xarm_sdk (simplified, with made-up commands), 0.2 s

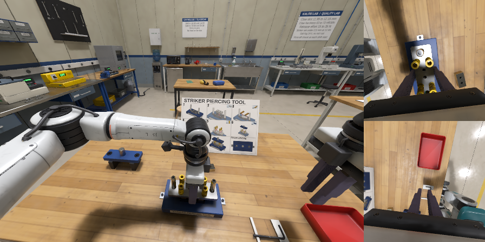R 369 -308 178, 0 0 -100, -100 -2 0, 20. L 413 -1 61, 0 0 -100, 100 2 0, 60. Base. Camera 160 10 499, 86 9 -51, 11 -99 0
right.set_servo_cartesian([368.6, -308.0, 178.4, -179.9, -0.1, -89.0])
right.set_gripper_position(130)
left.set_servo_cartesian([412.6, -1.3, 60.6, 179.8, 0.0, 91.4])
left.set_gripper_position(401)
base.move(0.0, 0.0, 0.0)

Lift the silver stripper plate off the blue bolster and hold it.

left.set_servo_cartesian([412.9, -1.3, 60.6, 179.8, 0.0, 91.4])
left.set_gripper_position(316)
base.move(-0.2, 0.0, 0.0)
